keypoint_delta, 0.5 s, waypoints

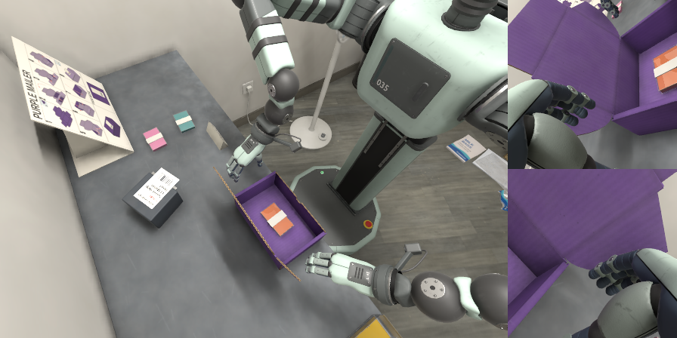R -16 608 350, -3 100 -2, -82 -4 -57, 73, tips 13 -4 105, 18 82 106, 3 82 105, -11 82 103. L 169 576 82, -19 98 8, 91 20 -37, 75, tips 12 5 104, 18 -83 105, 3 -83 105, -11 -83 102. Base. Camera 1510, 0 86 50, 100 0 0

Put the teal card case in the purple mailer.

R367497653505501497489499504t500500500i500499500m500500500r500500500 L500500501495498502503500498t500500500i500500500m500500500r500501500 B500500500
